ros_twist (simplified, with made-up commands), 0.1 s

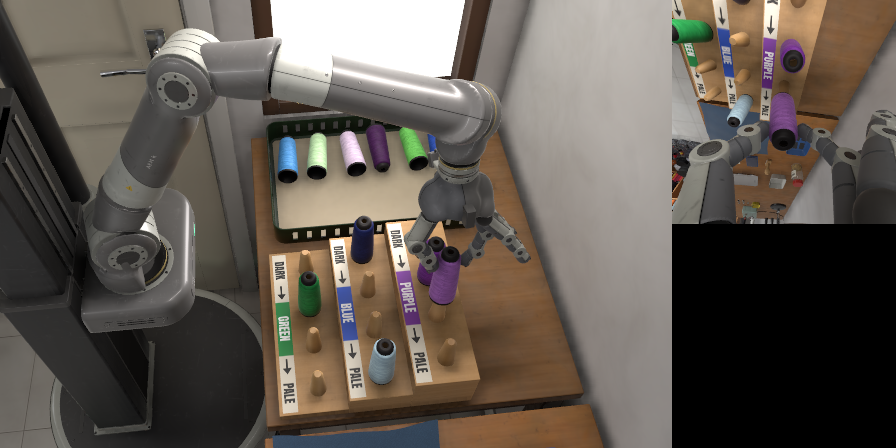R 621 -167 285, 2 -24 -97, 99 10 0, 35, tips 0 -31 176, 30 116 165, 0 27 179, -30 114 165. Base. Camera 360 -745 1243, 7 57 -82, 99 -11 1

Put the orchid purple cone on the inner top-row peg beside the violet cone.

twist: {linear: {x: 0.000, y: -0.014, z: -0.038}, angular: {x: 0.21, y: -0.06, z: 0.00}}
gripper: {position: 0.019}
thumb: {thumb_x: 0.000, thumb_y: 0.000, thumb_z: 0.000}
index: {index_x: 0.000, index_y: -0.010, index_z: 0.006}
middle: {middle_x: 0.000, middle_y: 0.000, middle_z: 0.000}
ring: {ring_x: 0.000, ring_y: 0.000, ring_z: 0.000}
cmd_vel: {linear: {x: 0.000, y: 0.000}, angular: {z: 0.00}}
